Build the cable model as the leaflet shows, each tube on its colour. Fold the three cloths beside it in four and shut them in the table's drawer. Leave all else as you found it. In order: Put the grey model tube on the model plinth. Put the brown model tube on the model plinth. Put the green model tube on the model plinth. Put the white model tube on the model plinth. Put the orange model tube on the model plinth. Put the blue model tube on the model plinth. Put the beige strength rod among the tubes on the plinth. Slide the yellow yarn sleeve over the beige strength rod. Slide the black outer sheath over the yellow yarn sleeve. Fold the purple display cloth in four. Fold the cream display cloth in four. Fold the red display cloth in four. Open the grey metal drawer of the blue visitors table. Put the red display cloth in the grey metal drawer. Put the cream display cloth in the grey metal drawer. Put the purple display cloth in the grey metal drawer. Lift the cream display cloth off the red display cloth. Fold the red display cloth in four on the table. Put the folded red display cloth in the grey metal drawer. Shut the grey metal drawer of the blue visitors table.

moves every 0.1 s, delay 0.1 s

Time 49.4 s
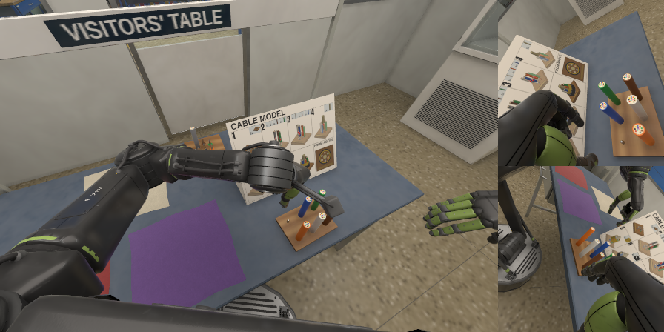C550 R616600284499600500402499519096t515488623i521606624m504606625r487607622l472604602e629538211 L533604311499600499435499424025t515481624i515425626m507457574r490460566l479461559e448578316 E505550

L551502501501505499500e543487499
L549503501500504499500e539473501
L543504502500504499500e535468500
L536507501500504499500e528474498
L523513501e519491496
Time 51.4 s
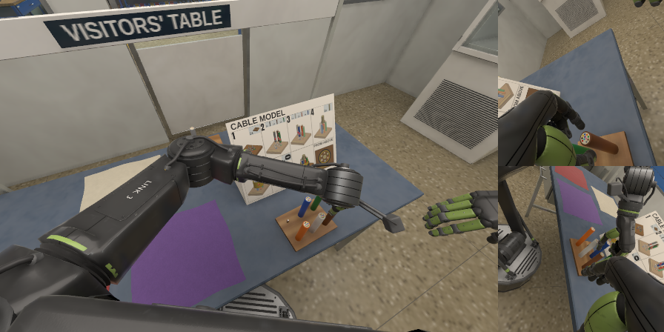C550 R616601284499600500402499519096t515488623i521606624m504606625r487607622l472604602e629538211 L563620311500600500428500431020t515478624i516429625m506457574r490460566l479461559e470572313 E505550

L499504499
L499502499
hold
hold
Lt500496500i500504500
hold
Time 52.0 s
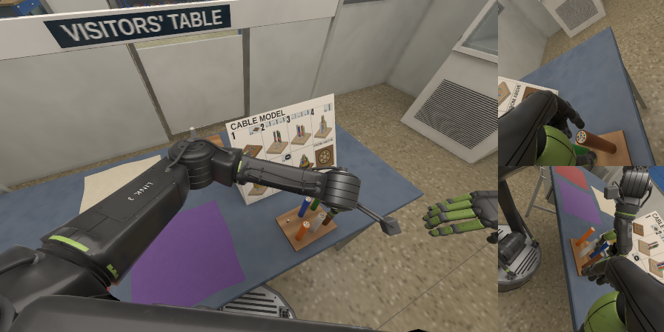C550 R616601284499600500402499519096t515488623i521606624m504606625r487607622l472604602e629538211 L563622311500600500428500431020t515478624i515429625m506457574r490460566l479461559e470573313 E505550

hold
Lt500497500i500504500
Lt500497500
Li500504500
Lt500497500i500504500
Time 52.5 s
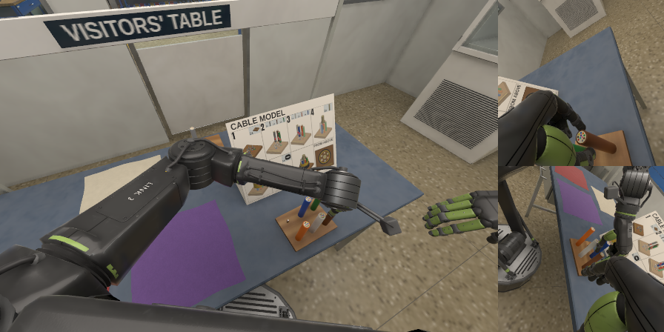C550 R616601284499600500402499519096t515488623i521606624m504606625r487607622l472604602e629538211 L563622311500600500428500431012t515472624i516434625m506457574r490460566l479461559e470573313 E505550

Lt500497500i500504500
Lt500497500i500504500
Lt500497500i500504500
Lt500499500i500503499
Lt500492498i501508497m500500498r500500498l500499498
Lt501487496i502513495m500500497r500500497l501500497
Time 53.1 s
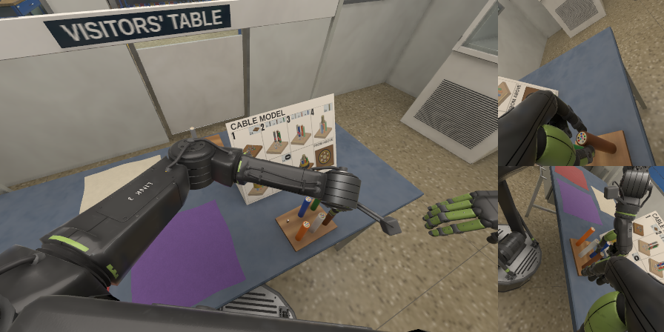C550 R616601284499600500402499519096t515488623i521606624m504606625r487607622l472604602e629538211 L563622311500600500428500431008t515471624i516438625m506457574r490460566l479461559e470573313 E505550

Lt501485495i502513495l501499497
Lt501485496i502513496m500500497r500500497l501499497
Lt501485496i502514496m500500497r500500497
Lm500500497l500500498
Lt502485495i503515495m500500497r500500497l500500498
